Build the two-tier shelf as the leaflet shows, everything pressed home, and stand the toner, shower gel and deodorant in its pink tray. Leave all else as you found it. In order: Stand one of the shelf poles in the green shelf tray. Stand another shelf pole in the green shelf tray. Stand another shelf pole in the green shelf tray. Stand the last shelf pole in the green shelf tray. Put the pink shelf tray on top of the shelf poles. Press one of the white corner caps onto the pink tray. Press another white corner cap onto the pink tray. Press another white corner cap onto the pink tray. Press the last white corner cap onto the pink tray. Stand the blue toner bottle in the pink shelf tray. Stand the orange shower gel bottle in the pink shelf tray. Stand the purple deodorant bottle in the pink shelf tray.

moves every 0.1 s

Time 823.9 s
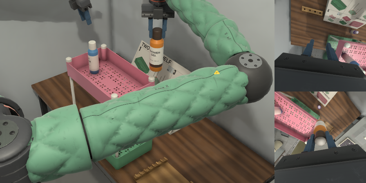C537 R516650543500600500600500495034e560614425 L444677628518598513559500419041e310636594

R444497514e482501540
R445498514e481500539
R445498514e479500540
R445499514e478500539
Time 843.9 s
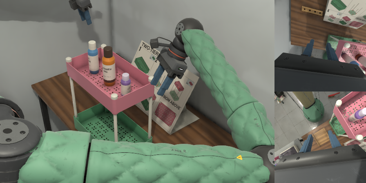C537 R516675496456589485468500595051e569647382 L444677628518598513559500419041e310636594

hold
hold
hold
hold
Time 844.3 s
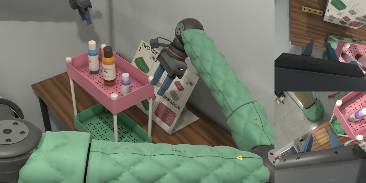C537 R516675496456589485468500595051e569647383 L444677628518598513559500419041e310636594

hold
hold
hold
hold
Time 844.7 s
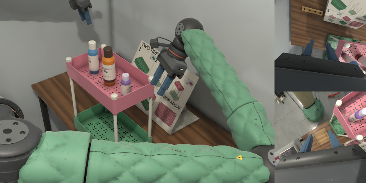C537 R516675496456589485468500595051e569647383 L444677628518598513559500419041e310636594

done
